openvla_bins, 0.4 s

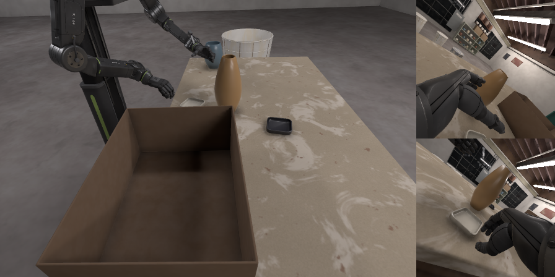R -192 -212 1097, 40 75 53, 87 -13 -47, 23, tips 13 22 105, 18 57 106, 3 57 105, -10 58 102, -23 59 92. L -28 -415 1110, -17 68 -71, -98 -9 15, 81, tips 13 10 103, 18 -89 104, 3 -89 105, -11 -90 102, -24 -88 86. Camera 572, -4 -79 -62

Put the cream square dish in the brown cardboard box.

167 128 152 127 129 127 71 128 128 128 128 128 128 128 128 128 128 128 128 128 128 128 128 128 128 128 128 128 255 128 128 128 128 128 128 128 128 128 128 128 128 128 128 128
